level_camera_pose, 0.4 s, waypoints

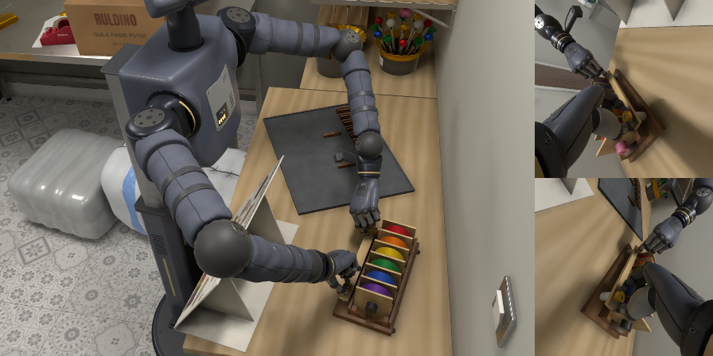R 144 1092 747, 42 90 -14, 33 0 94, 11, tips 14 26 124, 17 62 125, 7 43 70, -10 40 62, -21 40 55. L 229 1093 930, 36 90 -25, 57 0 82, 8, tips 17 -32 124, 16 -67 126, 6 -44 70, -9 -40 62, -21 -39 56. Base. Camera 1170, -3 69 72, 100 4 0
R536773437542590486533500594011t500500500i500500500m500500500r500500500l500500500 L557773482536590475557500582008t500500500i500500500m500500500r500500500l500500500 B500500500

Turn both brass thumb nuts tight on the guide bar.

R536773436545589498505500600017t500497500i499504500r500500501l500500501 L557773482540590483539500592015t499504500i500497499r500500501l500500501
